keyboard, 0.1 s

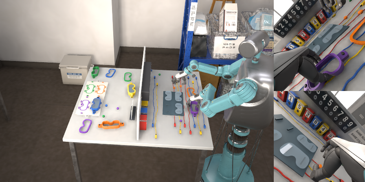R 365 1391 1946, 0 100 0, -99 0 10, 31, tips 16 15 108, 16 79 108, 6 43 74. L 463 1456 1738, 1 100 0, 99 0 -12, 42, tips 15 -17 124, 21 -74 125, 4 -75 125. Base. Camera 1483, 0 60 80, 100 -1 0

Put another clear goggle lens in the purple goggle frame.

R> x1 L> x16 thumb 1 -1 1 index 0 2 0 middle 0 3 0
